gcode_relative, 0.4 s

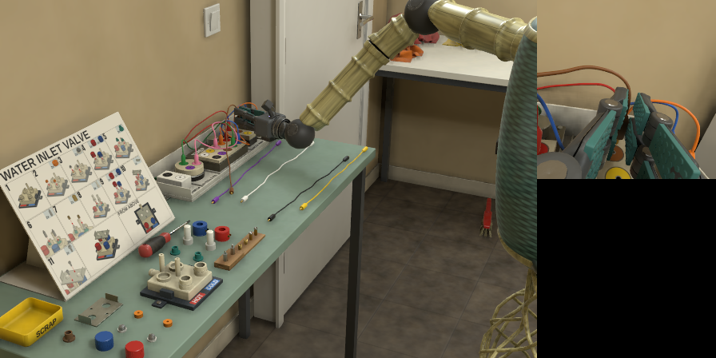R 1029 -429 98, 96 -28 0, -28 -96 0, 10. Base. Camera -24 1583 906, 39 -82 -41, -90 -43 0

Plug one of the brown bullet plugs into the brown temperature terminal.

G91 G1 X-0.5 Y-0.4 Z-0.3 A0.0 B0.0 C0.0 S0.2
